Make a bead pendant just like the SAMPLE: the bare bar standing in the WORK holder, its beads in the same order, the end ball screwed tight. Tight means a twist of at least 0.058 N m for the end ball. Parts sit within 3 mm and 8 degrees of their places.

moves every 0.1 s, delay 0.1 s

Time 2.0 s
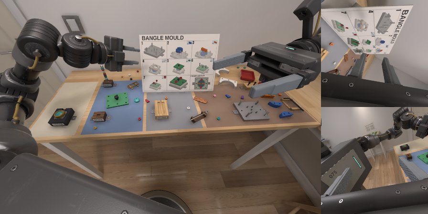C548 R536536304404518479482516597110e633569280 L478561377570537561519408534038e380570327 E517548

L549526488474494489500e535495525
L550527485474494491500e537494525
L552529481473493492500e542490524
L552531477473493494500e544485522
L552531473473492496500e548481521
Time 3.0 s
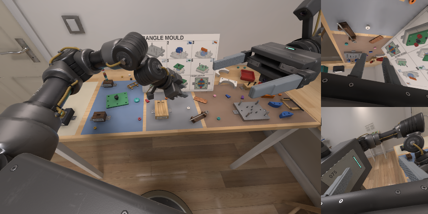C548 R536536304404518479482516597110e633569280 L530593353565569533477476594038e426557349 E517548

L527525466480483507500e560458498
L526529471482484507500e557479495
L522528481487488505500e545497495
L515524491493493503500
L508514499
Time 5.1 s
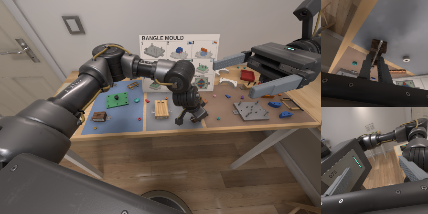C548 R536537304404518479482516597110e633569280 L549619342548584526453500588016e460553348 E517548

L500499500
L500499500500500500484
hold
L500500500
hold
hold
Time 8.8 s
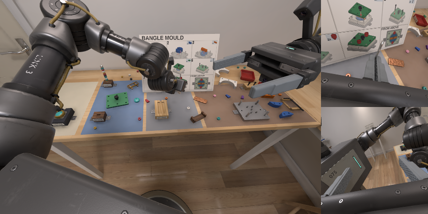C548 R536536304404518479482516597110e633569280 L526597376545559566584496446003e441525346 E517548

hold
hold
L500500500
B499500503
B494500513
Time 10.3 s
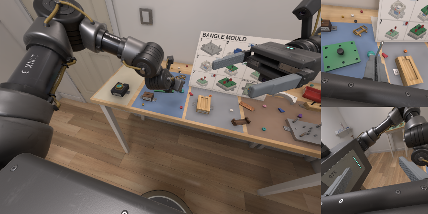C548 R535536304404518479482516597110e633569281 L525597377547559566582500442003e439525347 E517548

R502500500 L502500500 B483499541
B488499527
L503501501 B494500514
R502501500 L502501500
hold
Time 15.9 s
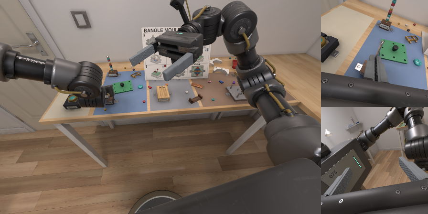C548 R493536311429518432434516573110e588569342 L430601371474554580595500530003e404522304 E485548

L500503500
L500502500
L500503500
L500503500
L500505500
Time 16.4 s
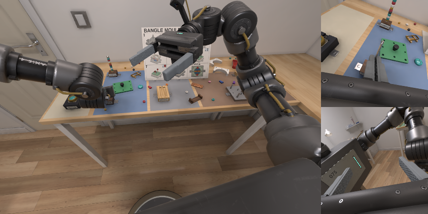C548 R493536311429518432434516573110e588569342 L430603371474554580595500530003e404523305 E485548

L500505500
L500506499
L500505499
L500504500
L500502500
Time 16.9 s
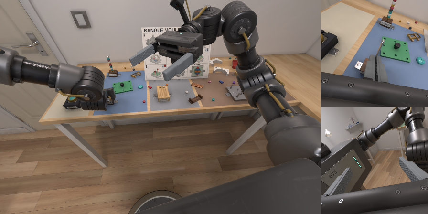C548 R493536311429518432434516573110e588569342 L430606370474554580595500530003e404525305 E485548

hold
hold
hold
L500499500500500500523
hold
hold
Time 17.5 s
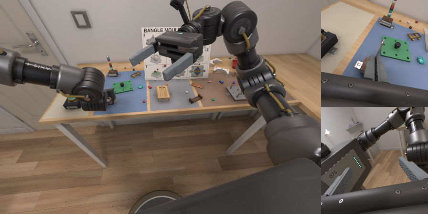C548 R493536311429518432434516573110e588569342 L430606371474554580595500530003e404525305 E485548

L500500500
hold
hold
hold
hold
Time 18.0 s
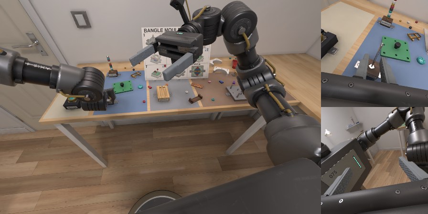C548 R493536311429518432434516573110e588569342 L430606371474554580595500530026e404525305 E485548

hold
hold
L504497487499501500500e507493500
L508497473499502500500
L504505462498507500500
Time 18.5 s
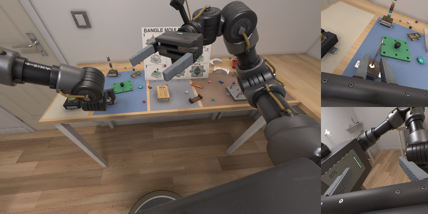C548 R493536311429518432434516573110e588569342 L431606369475555580595500530026e405524305 E485548

L497516460496512499500
L492522465495515499500
L491520475497514499500
L495512486499509499500
L499504495500504500500
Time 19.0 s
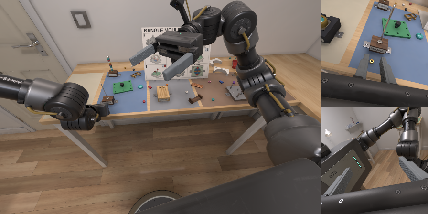C548 R493536311429518432434516573110e588569342 L430611353489559580599500514026e389528299 E485548

hold
L501500500
hold
hold
hold
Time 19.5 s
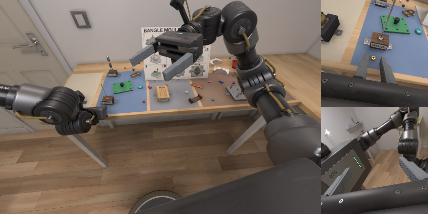C548 R493536311429518432434516573110e588569342 L429613351493559581600500508026e384531297 E485548

L500500499
hold
hold
hold
L499505507
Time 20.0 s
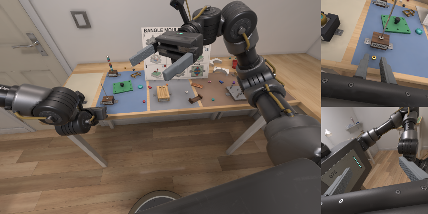C548 R493536311429518432434516573110e588569342 L429613351493559581600500508026e384531297 E485548

L500510513
L499513515
L499511512
L499509507
L500507503
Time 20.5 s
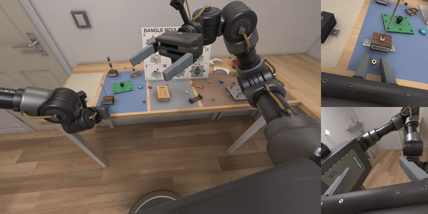C548 R493536311429518432434516573110e588569342 L429618356493559580600500508026e381537296 E485548

L501504501
L501502501
L500501500
Le501497500
L500500499
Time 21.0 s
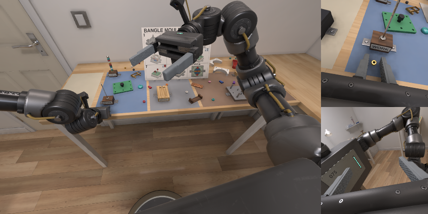C548 R493536311429518432434516573110e588569342 L429620357493559580600500508026e381539296 E485548

L501500500500500500474
hold
hold
hold
hold
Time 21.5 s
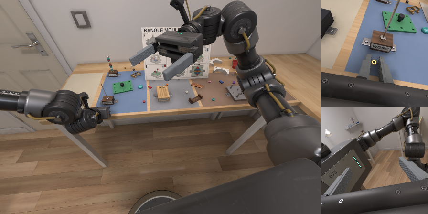C548 R493536311429518432434516573110e588569342 L429620357493559580600500508012e381538297 E485548

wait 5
L500499500
L501499500
hold
hold
hold
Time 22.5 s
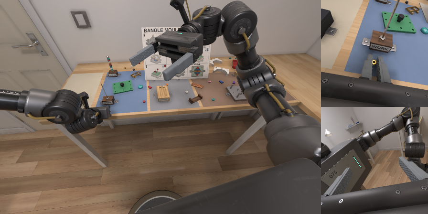C548 R493536311429518432434516573110e588569342 L429620357493559580600500508011e382538297 E485548

L499486500
L500471500
L502457503
L504450507e507458492
L503446516500500500500e507457489
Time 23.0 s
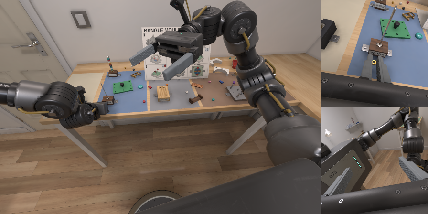C548 R493536311429518432434516573110e588569342 L430610357494559581600500508011e382530295 E485548

L502449522
L500456525
L500465524
L499482519
L500498512
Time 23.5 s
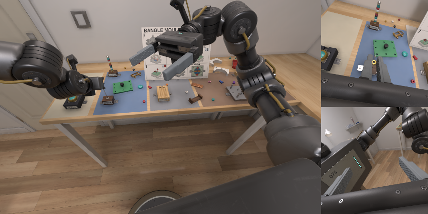C548 R493536311429518432434516573110e588569342 L430588367493559580600500508011e385514291 E485548

L500504506
L500502502
hold
hold
hold
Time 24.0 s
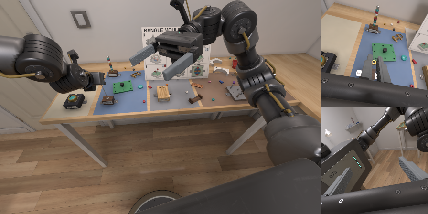C548 R493536311429518432434516573110e588569342 L430586371493559581600500508011e385515291 E485548

hold
L500502500
L500504500
L500505500
L500505500
L500505500
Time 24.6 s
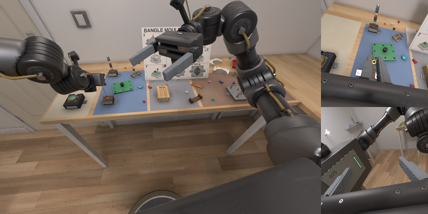C548 R493536311429518432434516573110e588569342 L430587371494559581600500508011e385516292 E485548

L500505500
hold
hold
hold
L500514499e501506504
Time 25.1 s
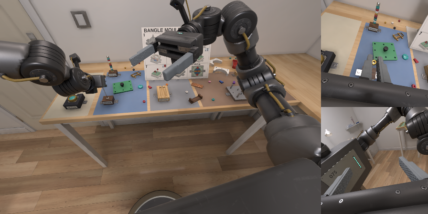C548 R493536311429518432434516573110e588569342 L430589371494559581600500508011e385518292 E485548

L500527499
L500535500
L500535500
L500534500
L500531499
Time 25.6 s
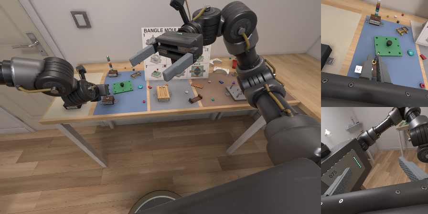C548 R493537311429518432434516573110e588569342 L430602371493559580600500508011e385526296 E485548

L500522499
L500512499500500500514
hold
hold
hold
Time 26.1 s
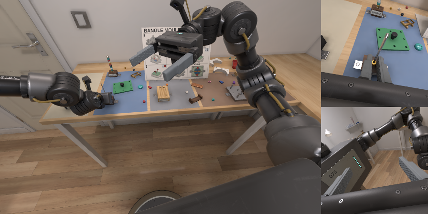C548 R493537311429518432434516573110e588569342 L431612371493559581600500508012e384534297 E485548

hold
hold
R505509512499508494460 L501494485500500500505e501490498
R511517525499516488460 L501486470499500500500e500480494
R517522532499521484460 L495472462498500499500e492469484
R520524533499523483460 L485460462496500499500e484461473
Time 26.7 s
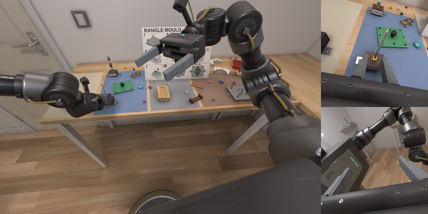C548 R495540316424523439443522579106e593568341 L431609365494559580600500508030e384530296 E485548

R519526535499524483460 L476452465495499498500e478455462
R520527535499524484460 L472450468494498499500
R522527535500525485466 L472449469493496499500
R526528535500525486500e532484484 L474449469493494499500
R530529535501526487500e533484482 L476448468494493500500
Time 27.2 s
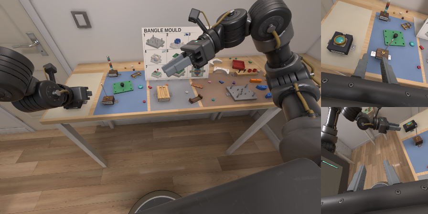C548 R505553334415545473488534593034e609563334 L420586348493566575599498510030e374510278 E485548

R533529534501526488500e530489481 L476449467494492500500
R535530532502527489500e530490479 L479454470495492500500
R537531531502527489500e529489477 L483462475496493500500
R540532529503527490500 L490478485497495500500
R542532526503527491500 L496491495
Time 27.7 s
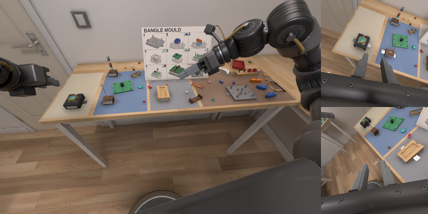C548 R522568351423562513538530588029e625557324 L409563333485572568597499523030e371494256 E485548

R544535523504528492500
R545534521504527492500e521500478
R547535516505527492500e519497478
R548534511505527493500
R548535506506528493500
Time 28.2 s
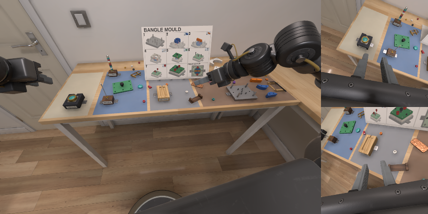C548 R545585362447570549578516561029e636556312 L408560332483573566597499525030e371492254 E485548

R550539504506528493500e510502487
R549540504506527494500e507502491
R547542506506525494500e503502495
R534539509504519496500e500506500
R521530512503512497500
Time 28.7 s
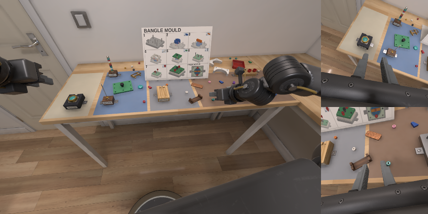C548 R570605365484567572598503519029e641558305 L408561332483573566597499525030e371492254 E485548

R510519509 L500500500
hold
hold
hold
hold
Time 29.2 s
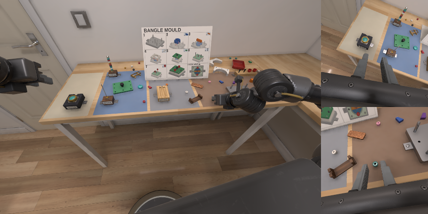C548 R575614368494565575600500509029e641560305 L408560332483573567597499525030e371492254 E485548

hold
hold
R499500500
hold
hold
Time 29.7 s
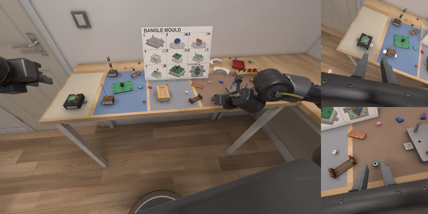C548 R575614368493565575600500509029e641560305 L408560332483573567597499525030e371492254 E485548

hold
R500504506
R499509512
R499512514
R499512512
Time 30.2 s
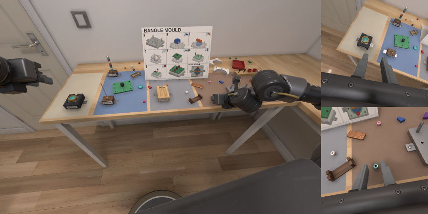C548 R575615371494566575600500509029e641561305 L408560332483573567597499525030e371492254 E485548

R500510507
R500507503
R500504501
hold
R500501500
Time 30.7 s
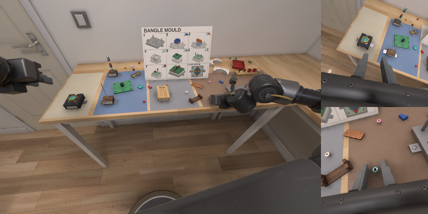C548 R575620374494565575600500509029e640564305 L408560332483573567597499525030e371492254 E485548

hold
R500500499500501500471
hold
R499500500500500500500
hold
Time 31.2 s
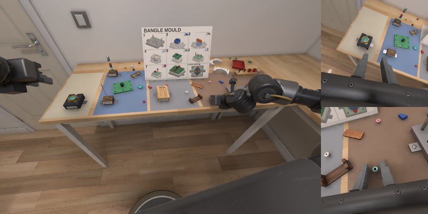C548 R575620374494565575600500508026e640564305 L408560332483573567597499525030e371492254 E485548

hold
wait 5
R501500499
hold
hold
R500500500
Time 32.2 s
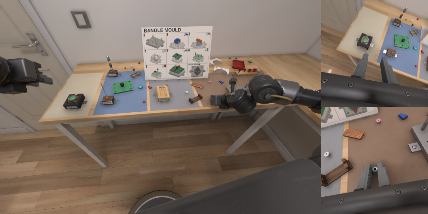C548 R575620374494565575600500508015e641564305 L408560332483573567597499525030e371492254 E485548

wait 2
R499484500500497501500
R493470501501493502500
R472471504501489502500
R448482507501486502500
R434490510501487502500
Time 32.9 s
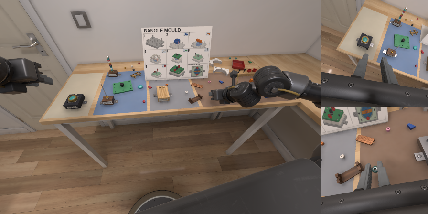C548 R567611375484564575598502520015e640561305 L408560332483573567597500525030e371492255 E485548

R432493511501488502500e463506542
R433492510501489503500e459504539
R434490508502489502500e459503537
R435489507501489502500
R435488508501489502500
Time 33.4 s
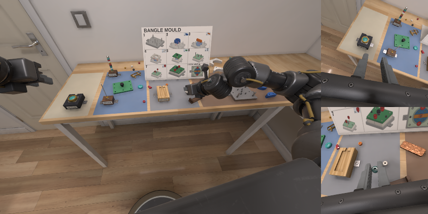C548 R533606380466562571592505540015e621564326 L408560332483573567597500525030e371492254 E485548

R434486508500489502500
R434485506500489501500
R435483504501490501500
R436483501501491501500
R436482499500492500500
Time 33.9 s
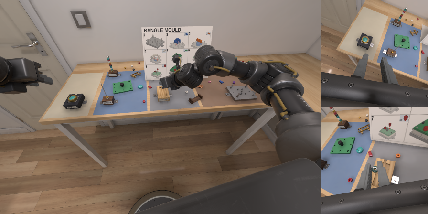C548 R500599384452561563583506556015e597564340 L408560332483573567597500525030e371492254 E485548

R436481498500492500500e445483514
R437482495500493499500e444483511
R438482492501494499500e443485507
R438482488501495498500e440482505
R440482487500496498500
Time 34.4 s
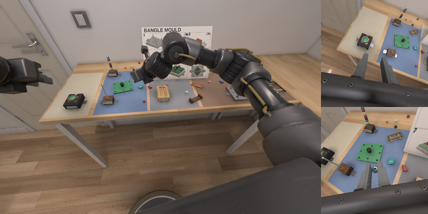C548 R467590382446562557575505566015e569557347 L408560332483573567597500525030e371492254 E485548

R440483484500497497500
R441484481500497497500
R443488480501498497500
R450495482500498497500
R466505488500499498500
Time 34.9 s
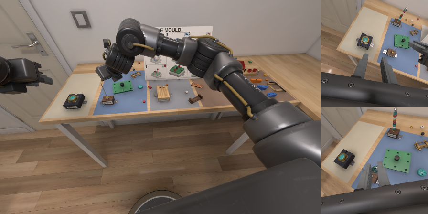C548 R437583373446565554572501570015e537547344 L408561332483573567597499525030e371492254 E485548

R481511493
R493509498
R499504499500500500500
R501500500
hold
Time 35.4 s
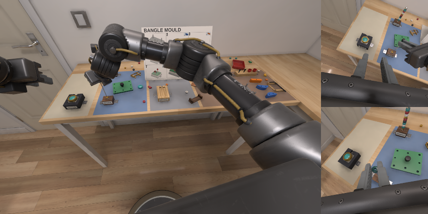C548 R429586371447566554571500570015e527547340 L408560332483573567597500525030e371492254 E485548

hold
R500501500
R500503500
R500504500
R500505500
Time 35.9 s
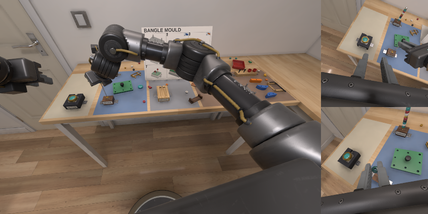C548 R429587371447566554571500570015e527547341 L408560332483573567597499525030e371492254 E485548

R501505500
R501506500
R501504500
hold
hold
